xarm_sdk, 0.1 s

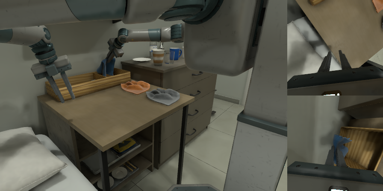R 925 -160 923, 74 0 -68, -68 0 -74, 9. L 540 321 877, 0 -26 -97, -41 -88 24, 32. Base. Camera -176 597 1160, 65 -67 -37, -72 -70 -1
right.set_servo_cartesian([925.1, -159.5, 922.6, -132.5, -0.1, -89.8])
right.set_gripper_position(63)
left.set_servo_cartesian([539.7, 320.8, 877.5, 166.3, -6.1, -23.7])
left.set_gripper_position(215)
base.move(0.0, 0.0, 0.0)

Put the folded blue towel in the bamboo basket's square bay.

right.set_servo_cartesian([945.5, -159.5, 903.4, -132.3, -0.1, -89.9])
right.set_gripper_position(50)
left.set_servo_cartesian([539.8, 320.9, 877.4, 166.3, -6.1, -23.7])
base.move(0.0, -0.2, 0.0)
